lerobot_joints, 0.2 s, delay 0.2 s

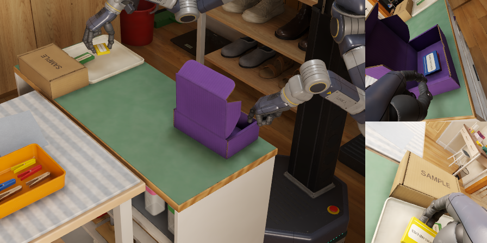R joints 50 62 -45 76 37 -83 13, 605 -406 927, 0 0 -100, 97 -23 0, 40, tips 15 15 124, 23 70 126, 7 70 125, -10 42 56, -22 42 51. L joints 63 58 -50 98 83 -102 -39, 443 278 940, -2 3 -100, -47 88 3, 0, tips 33 -78 94, 29 -110 121, 5 -41 63, -10 -38 59, -22 -37 55. Torso joints 508. Base. Camera 1424 1235 1954, -47 -65 -59, -82 57 1
{"right_j1.pos": 50.2, "right_j2.pos": 61.7, "right_j3.pos": -44.7, "right_j4.pos": 76.2, "right_j5.pos": 36.6, "right_j6.pos": -83.4, "right_j7.pos": 13.3, "right_grip.pos": 42, "right_thumb_x.pos": 14.9, "right_thumb_y.pos": 15.1, "right_thumb_z.pos": 124.1, "right_index_x.pos": 23.5, "right_index_y.pos": 70.0, "right_index_z.pos": 125.8, "right_middle_x.pos": 6.6, "right_middle_y.pos": 70.2, "right_middle_z.pos": 125.4, "right_ring_x.pos": -9.9, "right_ring_y.pos": 42.1, "right_ring_z.pos": 56.1, "right_little_x.pos": -21.9, "right_little_y.pos": 41.9, "right_little_z.pos": 51.0, "left_j1.pos": 62.9, "left_j2.pos": 58.2, "left_j3.pos": -50.1, "left_j4.pos": 97.5, "left_j5.pos": 82.6, "left_j6.pos": -102.3, "left_j7.pos": -39.5, "left_grip.pos": 0, "left_thumb_x.pos": 32.9, "left_thumb_y.pos": -77.7, "left_thumb_z.pos": 94.5, "left_index_x.pos": 28.8, "left_index_y.pos": -109.7, "left_index_z.pos": 121.0, "left_middle_x.pos": 5.3, "left_middle_y.pos": -40.5, "left_middle_z.pos": 63.5, "left_ring_x.pos": -9.8, "left_ring_y.pos": -37.7, "left_ring_z.pos": 58.8, "left_little_x.pos": -21.9, "left_little_y.pos": -37.5, "left_little_z.pos": 54.9, "t1.pos": 508.4, "forward.pos": 0.0, "left.pos": 0.0, "turn_left.pos": 0.0}

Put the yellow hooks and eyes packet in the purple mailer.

{"right_j1.pos": 49.5, "right_j2.pos": 57.5, "right_j3.pos": -47.8, "right_j4.pos": 92.5, "right_j5.pos": 36.2, "right_j6.pos": -87.3, "right_j7.pos": 18.4, "right_grip.pos": 27, "right_thumb_x.pos": 15.6, "right_thumb_y.pos": 27.4, "right_thumb_z.pos": 122.4, "right_index_x.pos": 22.6, "right_index_y.pos": 63.2, "right_index_z.pos": 124.5, "right_middle_x.pos": 6.5, "right_middle_y.pos": 64.5, "right_middle_z.pos": 123.9, "right_ring_x.pos": -10.4, "right_ring_y.pos": 41.6, "right_ring_z.pos": 56.7, "right_little_x.pos": -21.3, "right_little_y.pos": 41.0, "right_little_z.pos": 51.6, "left_j1.pos": 62.9, "left_j2.pos": 58.3, "left_j3.pos": -50.1, "left_j4.pos": 97.5, "left_j5.pos": 82.6, "left_j6.pos": -102.3, "left_j7.pos": -39.4, "left_grip.pos": 0, "left_thumb_x.pos": 32.8, "left_thumb_y.pos": -77.7, "left_thumb_z.pos": 94.5, "left_index_x.pos": 28.9, "left_index_y.pos": -109.4, "left_index_z.pos": 121.4, "left_middle_x.pos": 5.3, "left_middle_y.pos": -40.5, "left_middle_z.pos": 63.4, "left_ring_x.pos": -9.9, "left_ring_y.pos": -38.0, "left_ring_z.pos": 59.1, "left_little_x.pos": -21.8, "left_little_y.pos": -37.5, "left_little_z.pos": 55.0, "t1.pos": 507.9, "forward.pos": -0.1, "left.pos": 0.1, "turn_left.pos": 0.0}
